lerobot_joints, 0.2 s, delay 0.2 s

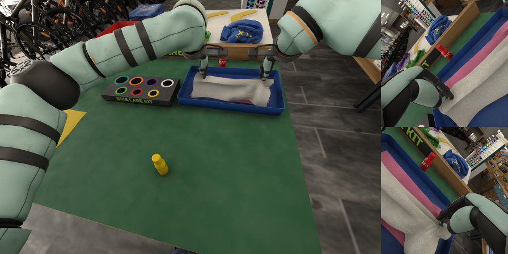R joints 121 51 -87 84 -130 80 -137, 700 -91 72, -1 0 -100, 100 -1 -1, 0, tips 10 44 101, 19 45 105, 3 52 103. L joints 108 50 -68 84 91 -93 88, 700 97 70, -1 0 -100, -100 0 1, 0, tips 11 -46 99, 17 -35 101, 3 -52 106. Torso joints 82. Base. Camera 273 21 359, 58 20 -79, 21 -97 -9
{"right_j1.pos": 120.7, "right_j2.pos": 51.1, "right_j3.pos": -87.3, "right_j4.pos": 83.6, "right_j5.pos": -129.7, "right_j6.pos": 79.7, "right_j7.pos": -137.0, "right_grip.pos": 0, "right_thumb_x.pos": 10.1, "right_thumb_y.pos": 44.2, "right_thumb_z.pos": 101.0, "right_index_x.pos": 18.7, "right_index_y.pos": 44.8, "right_index_z.pos": 105.1, "right_middle_x.pos": 2.7, "right_middle_y.pos": 52.0, "right_middle_z.pos": 103.5, "left_j1.pos": 108.3, "left_j2.pos": 49.6, "left_j3.pos": -67.8, "left_j4.pos": 83.9, "left_j5.pos": 90.6, "left_j6.pos": -92.9, "left_j7.pos": 88.0, "left_grip.pos": 0, "left_thumb_x.pos": 11.0, "left_thumb_y.pos": -45.9, "left_thumb_z.pos": 99.1, "left_index_x.pos": 17.0, "left_index_y.pos": -35.2, "left_index_z.pos": 101.1, "left_middle_x.pos": 3.3, "left_middle_y.pos": -52.3, "left_middle_z.pos": 105.5, "t1.pos": 81.5, "forward.pos": 0.0, "left.pos": 0.0, "turn_left.pos": 0.0}

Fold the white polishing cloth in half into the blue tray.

{"right_j1.pos": 119.0, "right_j2.pos": 47.9, "right_j3.pos": -87.4, "right_j4.pos": 76.7, "right_j5.pos": -127.8, "right_j6.pos": 77.8, "right_j7.pos": -140.5, "right_grip.pos": 0, "right_thumb_x.pos": 17.1, "right_thumb_y.pos": 68.7, "right_thumb_z.pos": 84.7, "right_index_x.pos": 15.5, "right_index_y.pos": 22.0, "right_index_z.pos": 92.1, "right_middle_x.pos": 3.5, "right_middle_y.pos": 44.4, "right_middle_z.pos": 100.2, "left_j1.pos": 107.4, "left_j2.pos": 46.5, "left_j3.pos": -67.6, "left_j4.pos": 76.9, "left_j5.pos": 89.6, "left_j6.pos": -90.6, "left_j7.pos": 82.9, "left_grip.pos": 0, "left_thumb_x.pos": 17.0, "left_thumb_y.pos": -65.8, "left_thumb_z.pos": 86.0, "left_index_x.pos": 15.9, "left_index_y.pos": -22.3, "left_index_z.pos": 93.1, "left_middle_x.pos": 4.1, "left_middle_y.pos": -39.1, "left_middle_z.pos": 99.3, "t1.pos": 81.5, "forward.pos": 0.0, "left.pos": 0.0, "turn_left.pos": 0.0}
